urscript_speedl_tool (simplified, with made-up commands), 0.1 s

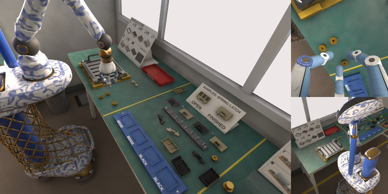R -176 577 772, 2 100 1, 94 -1 -34, 31, tips 0 -24 147, 21 12 147, -20 12 146. Base. Camera 677, 4 66 75, 100 -6 0

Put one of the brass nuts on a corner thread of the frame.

speedl(in_tool([-0.161, 0.137, 0.112, 0.01, -0.09, -0.30]), a=5)
rq_move(199)
set_thumb([0.000, 0.000, 0.000])
set_index([0.000, 0.000, 0.000])
set_middle([0.000, 0.000, 0.000])
set_base([0.000, 0.000, 0.00])
